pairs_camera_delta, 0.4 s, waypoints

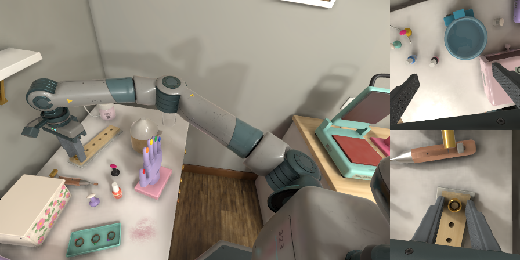R -435 94 654, -12 73 67, -93 -32 19, 38. L -377 361 21, -12 73 67, 20 -64 74, 128. Base. Camera 593, 12 -73 -67

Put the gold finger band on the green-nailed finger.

R: position x=+0 y=+0 z=+0 rotation rx=+0.1 ry=-0.1 rz=+0.4 grip=-38 | L: position x=+0 y=+0 z=+0 rotation rx=+0.0 ry=+0.0 rz=+0.0 | base forward=+0 left=+0 turn_left=+0.0
